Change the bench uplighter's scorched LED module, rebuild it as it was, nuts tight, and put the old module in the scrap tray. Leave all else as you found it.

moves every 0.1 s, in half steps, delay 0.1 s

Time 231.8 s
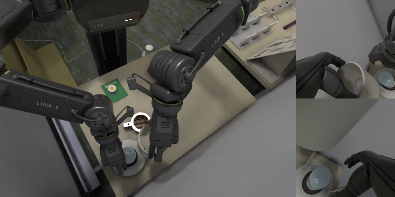C565 R493638265499600501531501405074t512496605i520583606m505582606r492534556l482533550e416565301 L517603274500600499501501600078t513508604i520417606m505418606r491464548l481465544e564552357

R518594509 L602566542
R505586504 L572598530501496498500
R498566504 L542622518e529556505
R496546503 L520634509501496498500e512560488
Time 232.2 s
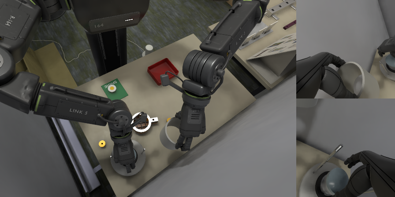C565 R498652267499600501522501402074t512496605i520583606m505582606r492534556l482533550e425574299 L535612280500600499499501600078t513508604i520417606m505418606r491464547l482465543e577557366

R496528503 L507638508e501564478
R497514501 L500640504500496500500e498570477
R499506502 L498632504e492572474
L498620504e492572479
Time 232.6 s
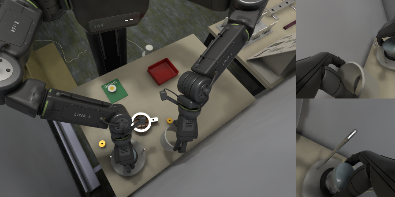C565 R498659267500600500522501403074t512496605i520583606m505582606r492534556l482533550e426578298 L538635281500600500498500600078t513508604i520417606m505418606r491464547l482465543e579567364

L497596505e491556482
L498568504
L498538504
hold
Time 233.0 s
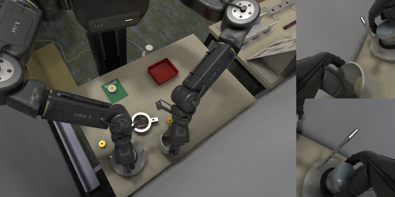C565 R498659267500600500522501403074t512496605i520583606m505582606r492534556l482533550e427578298 L538653281500600500497500600078t513508604i520417606m505418606r491464547l482465543e578577361

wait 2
R499498502
hold
Rt500502500i500498500m500498500 L499502502t500470503i499513502m501517499
Rt500504500i500496500m500496500 Lt500490502i500504501m500506500
Rt500504500i500496500m500496500 Lt500501500i500499500m500499500
